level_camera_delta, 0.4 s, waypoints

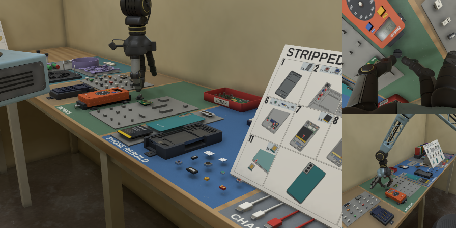R -119 335 1353, 0 100 0, 15 0 99, 11, tips 0 -18 176, 30 122 159, 0 16 178, -30 124 157. Camera 390, -1 32 95, 100 2 0

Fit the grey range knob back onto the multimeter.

R500520500500501500501t500500500i500504497m500501500r500500501
